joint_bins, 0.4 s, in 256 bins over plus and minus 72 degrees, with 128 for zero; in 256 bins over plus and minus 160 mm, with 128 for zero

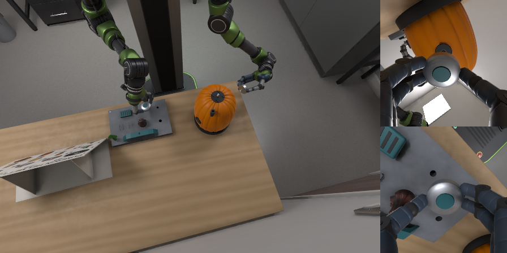R joints -21 -19 121 -29 -84 -116, 363 -148 79, -4 12 -99, -72 68 11, 41, tips 0 -28 144, 12 29 146, -12 29 146. L joints 61 3 57 106 -100 128, 390 337 103, 41 -91 0, 79 35 50, 41, tips 0 28 145, 12 -30 146, -12 -30 146. Torso joints 701. Base. Camera 840 -45 959, -35 9 -93, 23 97 1

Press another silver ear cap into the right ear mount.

139 141 117 161 130 117 52 128 128 128 128 128 128 128 128 128 128 128 128 128 128 128 52 128 128 128 128 128 128 128 128 128 128 128 128 128
